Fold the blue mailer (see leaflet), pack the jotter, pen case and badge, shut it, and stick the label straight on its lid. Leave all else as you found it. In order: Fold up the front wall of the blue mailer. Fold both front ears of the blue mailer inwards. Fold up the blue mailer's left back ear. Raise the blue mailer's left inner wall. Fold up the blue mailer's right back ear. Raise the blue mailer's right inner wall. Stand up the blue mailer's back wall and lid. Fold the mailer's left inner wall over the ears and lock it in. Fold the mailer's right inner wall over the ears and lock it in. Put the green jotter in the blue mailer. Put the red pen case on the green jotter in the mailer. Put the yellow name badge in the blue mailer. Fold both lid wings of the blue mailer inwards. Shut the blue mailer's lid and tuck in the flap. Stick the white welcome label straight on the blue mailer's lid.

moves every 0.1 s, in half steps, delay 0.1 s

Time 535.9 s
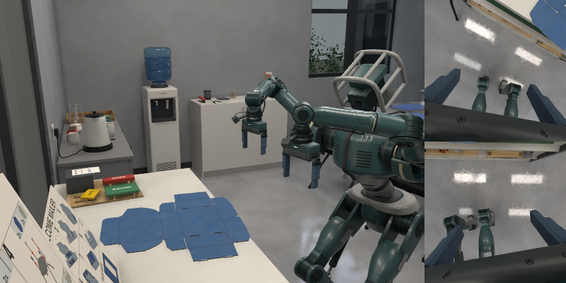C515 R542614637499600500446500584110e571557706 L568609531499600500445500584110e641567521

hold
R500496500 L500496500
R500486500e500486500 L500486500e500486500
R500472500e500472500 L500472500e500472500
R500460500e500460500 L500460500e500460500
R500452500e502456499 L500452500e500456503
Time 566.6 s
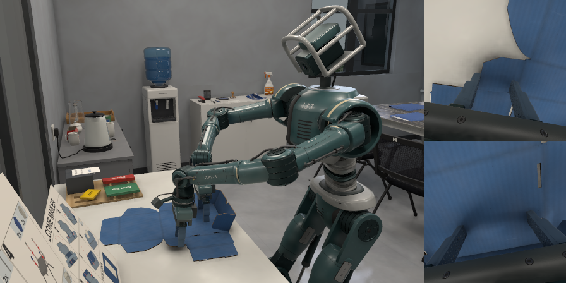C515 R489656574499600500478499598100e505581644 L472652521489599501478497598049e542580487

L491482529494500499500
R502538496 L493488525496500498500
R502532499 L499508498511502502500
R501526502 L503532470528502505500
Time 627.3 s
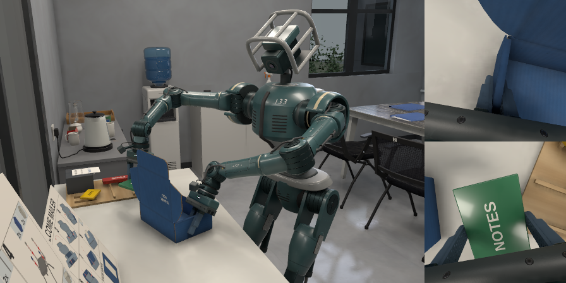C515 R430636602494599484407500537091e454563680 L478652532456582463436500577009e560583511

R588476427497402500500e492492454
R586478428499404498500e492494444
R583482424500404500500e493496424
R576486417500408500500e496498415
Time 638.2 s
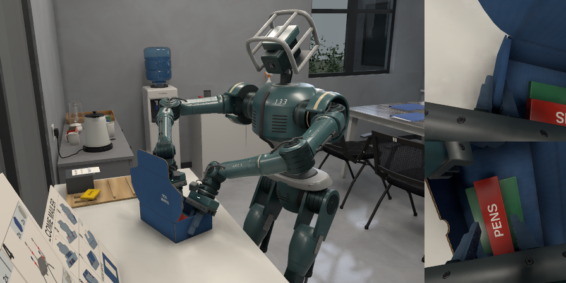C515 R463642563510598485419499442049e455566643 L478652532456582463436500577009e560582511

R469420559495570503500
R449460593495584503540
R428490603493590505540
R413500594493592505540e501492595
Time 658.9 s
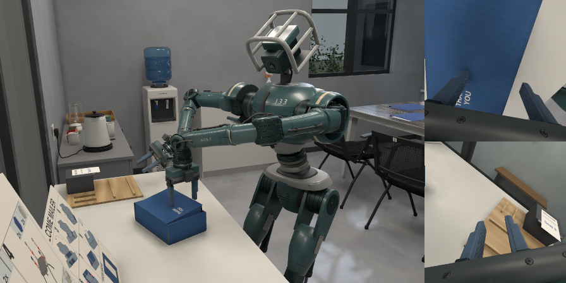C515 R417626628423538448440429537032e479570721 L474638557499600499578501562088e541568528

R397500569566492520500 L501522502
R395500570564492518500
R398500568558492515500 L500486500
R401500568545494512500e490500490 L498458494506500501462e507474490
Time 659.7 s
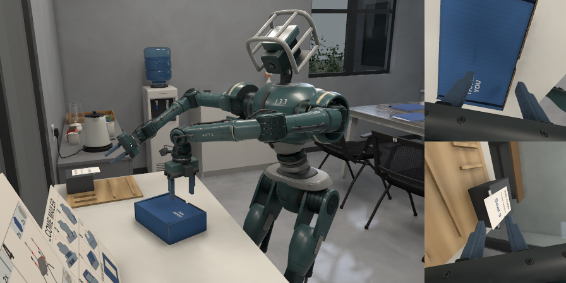C515 R381625653419550470453414483032e476570718 L471625552493600506578502562060e545561523

L475430454510500510500
L481450467
L491476484
hold
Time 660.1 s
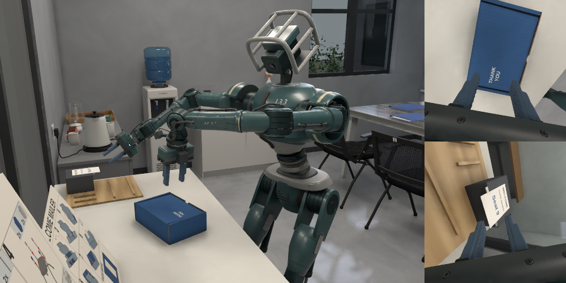C515 R380625653419550470453414482032e476570718 L466612544487598512578503563050e546558522

L500500500
hold
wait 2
R499502498
hold
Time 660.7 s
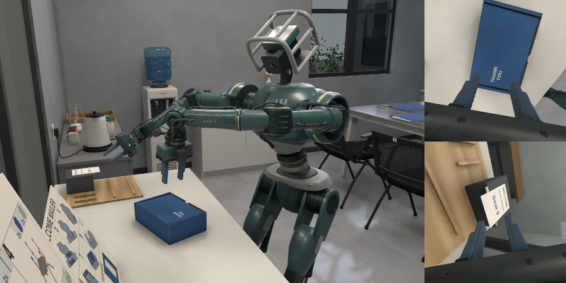C515 R380625653419550470453414483032e475570718 L466611544487598512578503563050e546558522

R500502500
hold
hold
R497508500499500506500
R492518499499500508500
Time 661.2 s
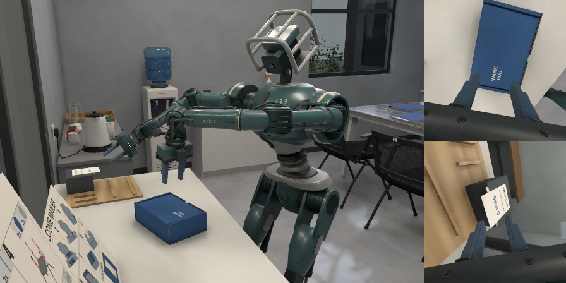C515 R380626653419550470453413483032e475570718 L466611544487598512578503563050e546558522

R488528497495500511500
R487532495495498513500
R484532494495498513500
R479528491494498512500
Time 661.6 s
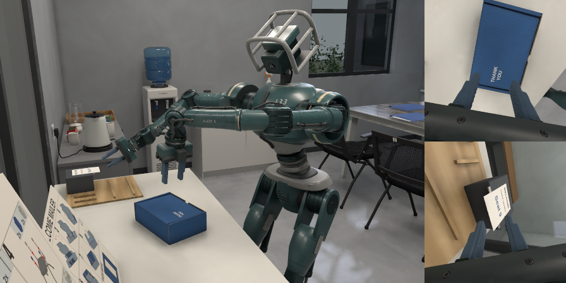C515 R378631652415542468461409484032e472572714 L466611544487598512578503563050e546558522

R472520488496500508500e473508470
R469514488498500504468
R473504490
R482506496
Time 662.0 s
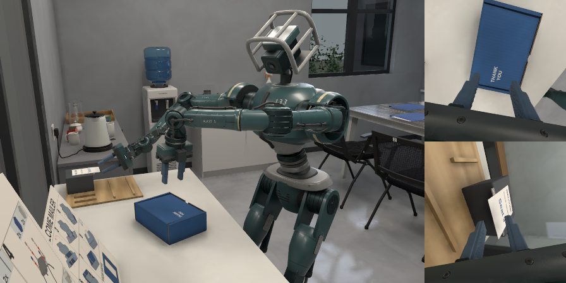C515 R372635650413537466466407487026e468574709 L466612544487598512578503563050e546558522

R490502497 L500500500
hold
hold
hold
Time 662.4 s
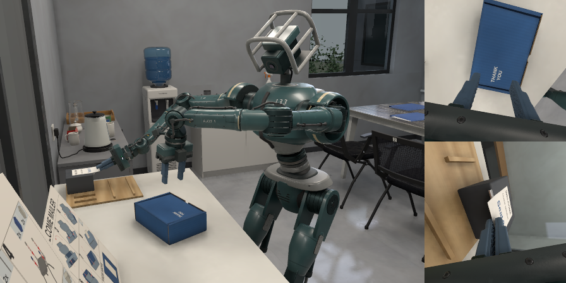C515 R370635649413536466466407487002e467574708 L466611544487598512578503563050e546558522

hold
R497498500
R493486497
R489472495
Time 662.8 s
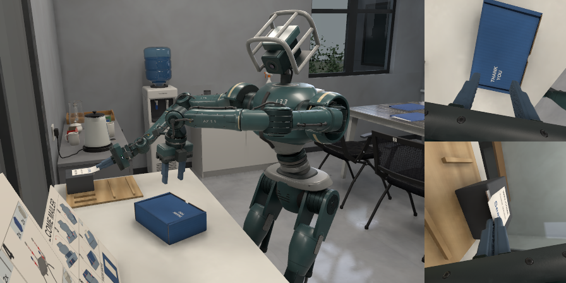C515 R370633649413536466466407487000e467574708 L466611544487598512578503563050e546558522

R484454494
R483448493
R485448493
R488450494
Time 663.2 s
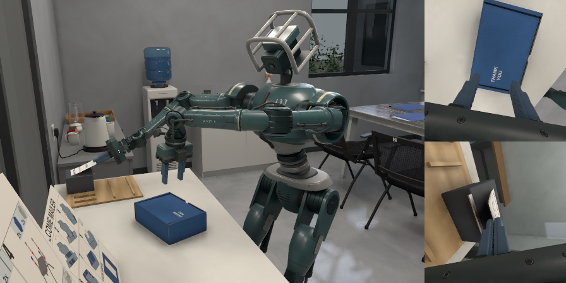C515 R367625648413537466466407487000e467571709 L466612544487598512578503563050e546558522

R488452494
R489460495
R492472499
R496486498
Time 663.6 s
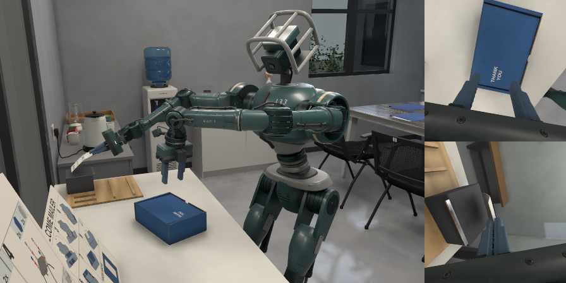C515 R365615647413537466466407487000e468568709 L466611544487598512578503563050e546558522

hold
R500500500
hold
R503500498
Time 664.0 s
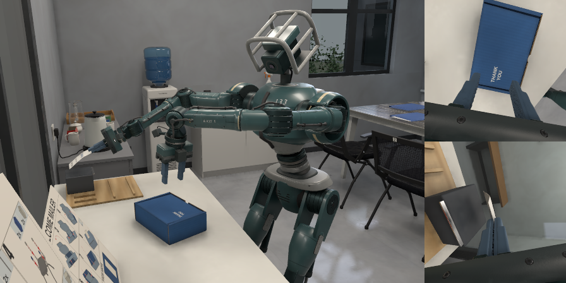C515 R364614647413537466466407487000e468568709 L466612544487598512578503563050e546558522

R518502484
R538502468
R560504450500498500500
R575504437
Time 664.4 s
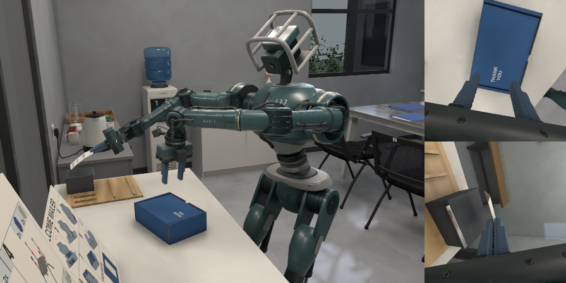C515 R370615643413537466466407487000e468569710 L466612544487598512578503563050e546558522

R584504428498494501500e497498500
R583504426500492503500e497498495
R583504426500490503500e492500489
R584506428498490501500e487502485
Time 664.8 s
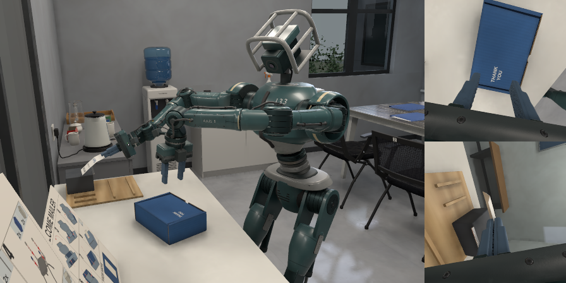C515 R386616628414536463467407485000e468569709 L466612544487598512578503563050e546558522

R584504428497490502500e485498479
R584504428498490504500
R584506428500490503500
R584506428498490501500
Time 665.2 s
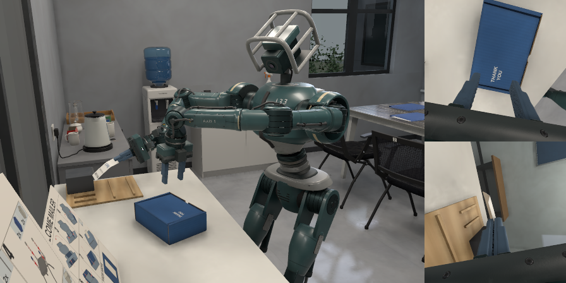C515 R404617613417533456470406484000e464569704 L466611544487598512578503563050e546558522

R582504429498492501500
R584506428498492501500e469504443
R583506426498490504500e468502432
R583506426498490504500
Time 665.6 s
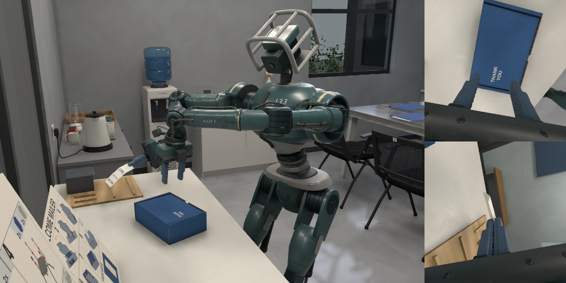C515 R421618598419532451472405484000e458570692 L466612544487599512578503563050e546558522

R584506428498490501500
R584504428498490501500
R584504428500490503500e484520406
R584504428498492504500e487516399
